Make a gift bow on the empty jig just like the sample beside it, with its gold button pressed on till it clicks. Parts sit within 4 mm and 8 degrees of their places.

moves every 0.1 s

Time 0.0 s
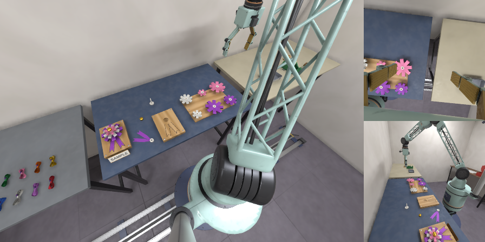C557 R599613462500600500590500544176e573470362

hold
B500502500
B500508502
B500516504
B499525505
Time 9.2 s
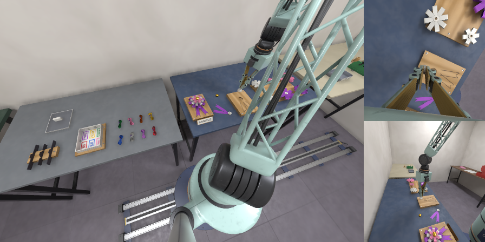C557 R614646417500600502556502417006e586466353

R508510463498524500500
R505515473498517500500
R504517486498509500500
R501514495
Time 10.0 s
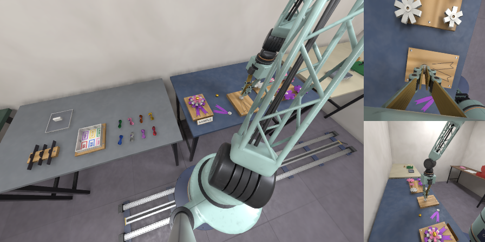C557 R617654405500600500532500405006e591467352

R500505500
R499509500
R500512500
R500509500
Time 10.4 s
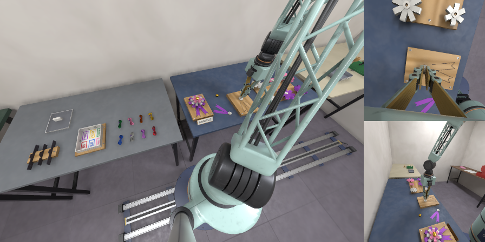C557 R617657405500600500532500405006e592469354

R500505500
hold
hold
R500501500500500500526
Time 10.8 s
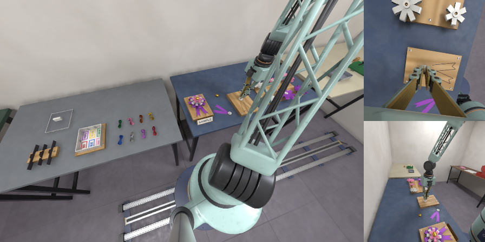C557 R617658405500600500532500405006e592469354

hold
hold
hold
hold
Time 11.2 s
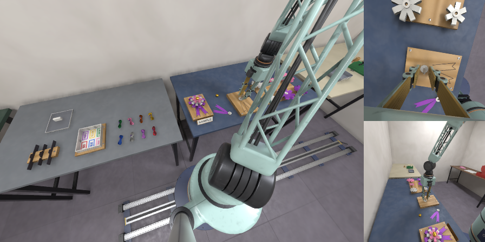C557 R617658405500600500532500405032e592470355

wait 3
R500490500
R499480499500501500500
R495472494500504500500
R489473487500510500505
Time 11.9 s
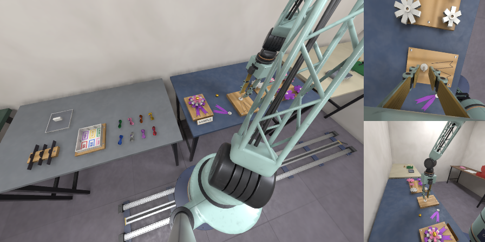C557 R616651404500600500530500405032e589465350

R478479474500519500500
R468486463499527500509
R463494457499531500500
R462499455499533500503
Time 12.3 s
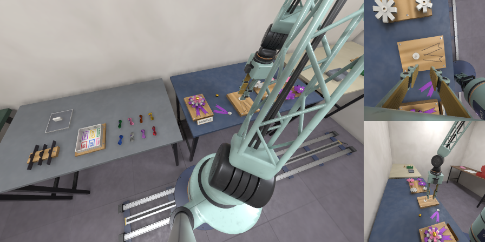C557 R606645393501600501501501400041e581456339

R464506456499532501500
R467513461499529502500
R476522472499520502500
R486528484498511501500
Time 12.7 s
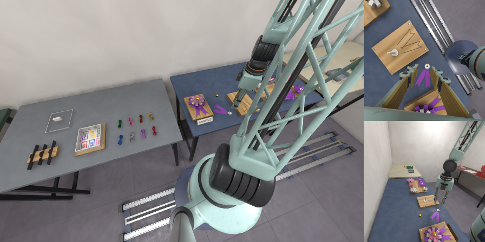C557 R592648377501600502459502409045e575454337

R495527494498505501500
R499519498
R500509499
hold
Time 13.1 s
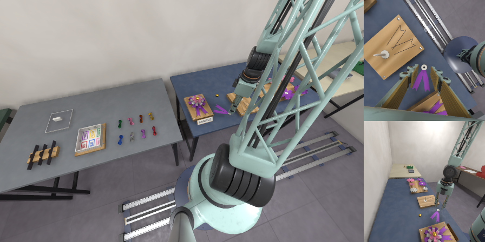C557 R590658374501600500453500412045e578459345

hold
R500500501
hold
hold
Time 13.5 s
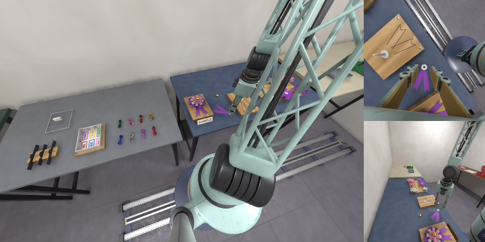C557 R590658374500600500453500412045e578459345

R501506500
R501513500
R500520501
R500521500
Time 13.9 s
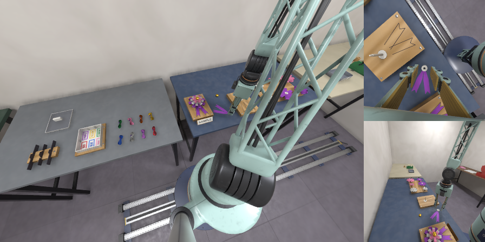C557 R590662374500600500453500412045e580463350

R500518500
R500512499
R500505500
hold
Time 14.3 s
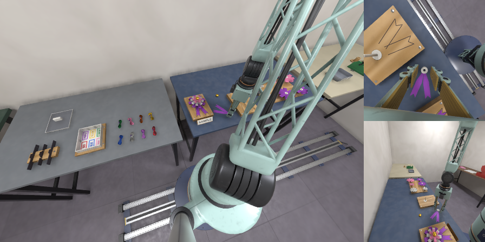C557 R590668374500600500453500412045e582467355

R500500500
R499500500500500500474
hold
R500500500
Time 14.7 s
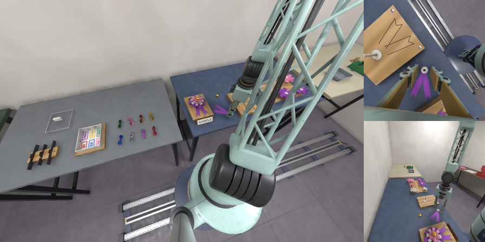C557 R590668374500600500453500412039e582467355

hold
hold
hold
hold
R500500500500500500493
R500500500500500500504
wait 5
R500491500
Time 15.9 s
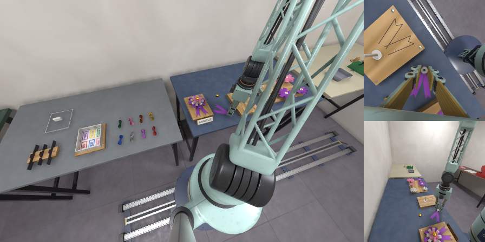C557 R590668374500600500453500412023e582467355

R500480500
R500465499
R500457501500499500500
R502457503499494501500
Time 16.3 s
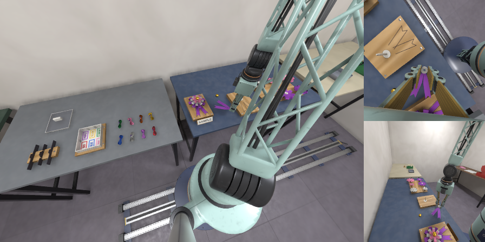C557 R590653374501600501454501411023e577458343

R505465506499487501500
R508478509499482500500
R509488510500479500500
R510496512500476500500
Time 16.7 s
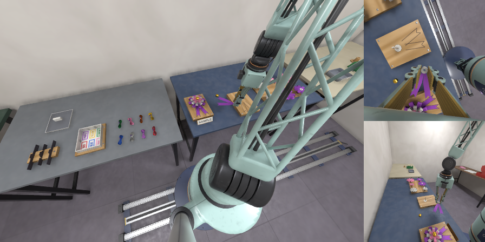C557 R593645377500600500479500402023e575452333

R511498513500472500500
R512499515500469500500
R513500515500467500500
R513500516501466499500
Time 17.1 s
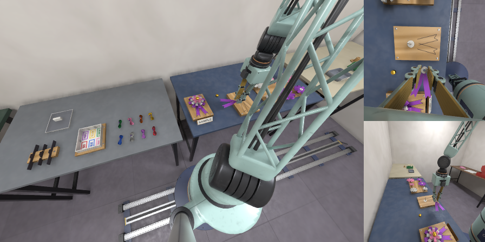C557 R598644383499600499524499403023e577454335

R513501516501465499500
R513500516501466499500
R514500517501466500500
R513500516501466500500
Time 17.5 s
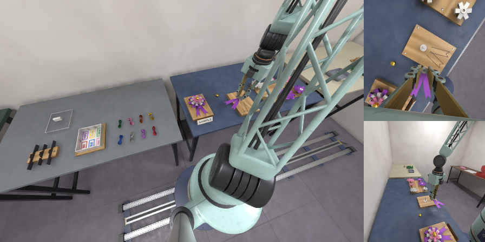C557 R603644390499600500567500426023e580456338

R513500516501465499500
R513500515500466499500
R513500516500466499500
R513501516500466500500
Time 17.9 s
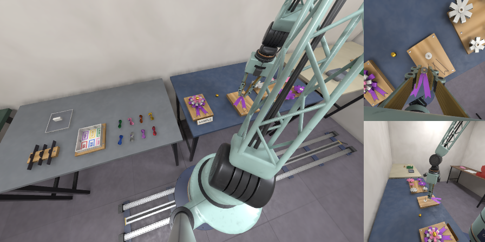C557 R609644397500600499594500467023e583458341

R513500516501466500500
R513500514501467500500
R512500513501470499500
R510503512501476499500
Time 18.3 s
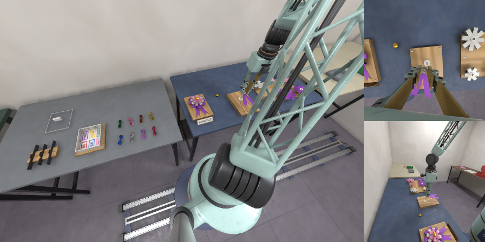C557 R614644403500600500599500511023e586461344

R507504509501481499500
R505509506501487500500
R503512503501491500500
R502513502
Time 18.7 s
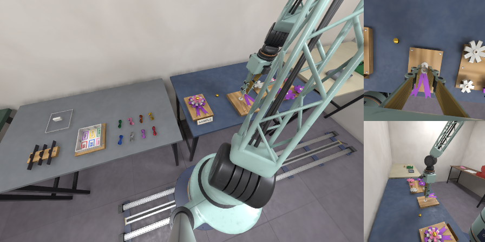C557 R616648405500600500596500529023e588463347

R500511501
R500506500500500500500
hold
hold
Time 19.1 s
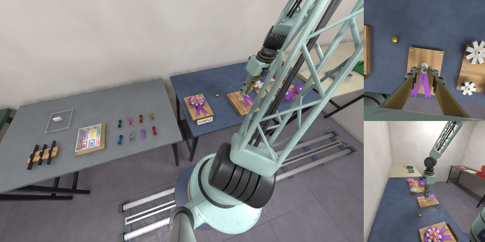C557 R616651405500600500596500529023e589465350

hold
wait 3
R500503500
R500507500
R500512500
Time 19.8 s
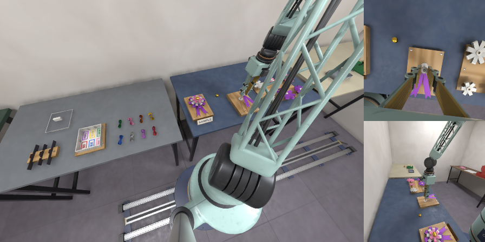C557 R616652405500600500596500529023e589466350

R500516500
R500519500
R500521500
R500517500
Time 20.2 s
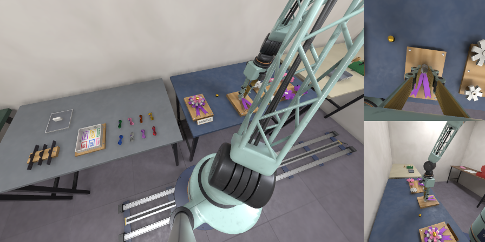C557 R616659405500600500596501529023e592470355

R499512499
R500506499
hold
R500500500
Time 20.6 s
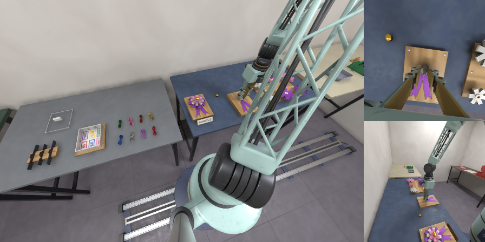C557 R616662405500600500596500529023e593472357

hold
R500500501500500500517
hold
R500500500
hold
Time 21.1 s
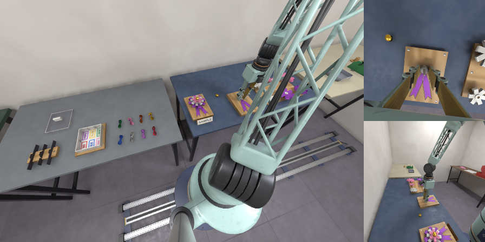C557 R616662405500600500596500529033e593472357

hold
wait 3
R500490500
R500480500
R501469500
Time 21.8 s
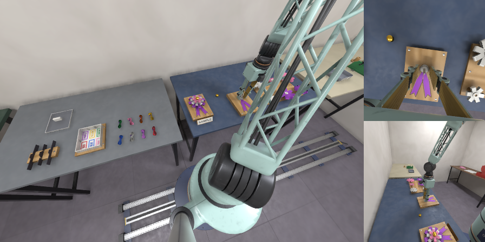C557 R616660405500600500596500529040e591469354

R505467501499500500510
R518469502499499500500
R532477503499498500523
R546488505500497500500
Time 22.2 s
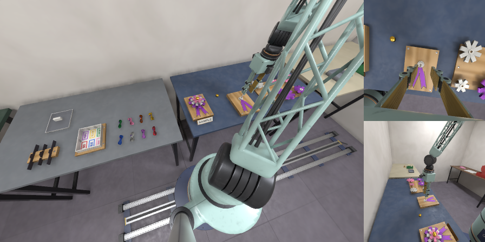C557 R622646405500600500595500530053e591464347

R554494506500496500524
R558498506500496500500
R559500506500496499518
R559501506500497499500
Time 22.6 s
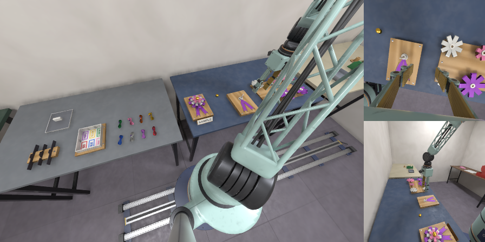C557 R642644408499600500594501535080e604468346

R559501507500497498518
R559501506500496498500
R558501506500496498518
R559501506501496498500
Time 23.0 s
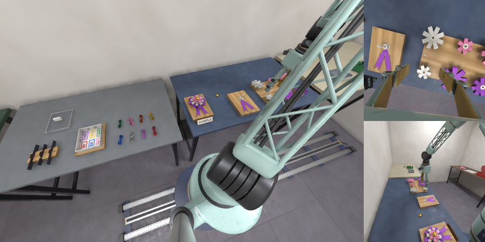C557 R668644410498600499591502540113e617476347

R559501507501496498518
R558504506501496498500
R556508506500497497512
R547514505500498497500
